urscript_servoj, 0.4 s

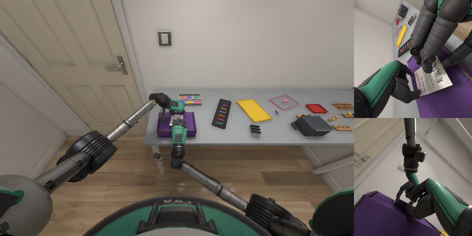R joints 12 8 -57 72 78 60 -58, 501 7 110, 91 1 -42, 42 -4 91, 18, tips 16 28 124, 21 61 125, 4 62 125, -12 62 122, -28 64 109. L joints 46 8 -46 54 -122 50 110, 600 0 90, 37 5 -93, -13 99 1, 26, tips 16 -21 124, 14 -80 126, 6 -43 74, -10 -40 66, -22 -39 60. Torso joints 385. Base. Head 0 48. Camera 83 0 641, 66 0 -75, 0 -100 0
servoj([0.2074, 0.1441, -0.9865, 1.2608, 1.3631, 1.0386, -1.0134]) # right
rq_move(207) # right
set_thumb([0.016, 0.028, 0.124]) # right
set_index([0.021, 0.061, 0.125]) # right
set_middle([0.004, 0.062, 0.125]) # right
set_ring([-0.012, 0.062, 0.122]) # right
set_little([-0.028, 0.064, 0.109]) # right
servoj([0.8091, 0.1380, -0.7944, 0.9449, -2.1278, 0.8738, 1.9255]) # left
rq_move(187) # left
set_thumb([0.016, -0.021, 0.124]) # left
set_index([0.014, -0.080, 0.126]) # left
set_middle([0.006, -0.043, 0.074]) # left
set_ring([-0.010, -0.040, 0.066]) # left
set_little([-0.022, -0.039, 0.060]) # left
set_torso([0.385])
set_base([0.000, 0.000, 0.0000])
set_head([0.0000, 0.8386])

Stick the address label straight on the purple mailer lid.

servoj([0.2118, 0.1413, -0.9839, 1.2557, 1.3667, 1.0325, -1.0139]) # right
rq_move(217) # right
set_thumb([0.014, 0.032, 0.123]) # right
set_middle([0.004, 0.061, 0.125]) # right
set_ring([-0.012, 0.061, 0.121]) # right
servoj([0.7948, 0.1346, -0.7698, 0.9009, -2.0685, 0.8525, 1.8457]) # left
rq_move(183) # left
set_thumb([0.019, -0.018, 0.125]) # left
set_index([0.016, -0.074, 0.125]) # left
set_middle([0.006, -0.043, 0.075]) # left
set_ring([-0.009, -0.040, 0.066]) # left
set_little([-0.021, -0.038, 0.059]) # left
set_base([0.000, 0.000, 0.0003])
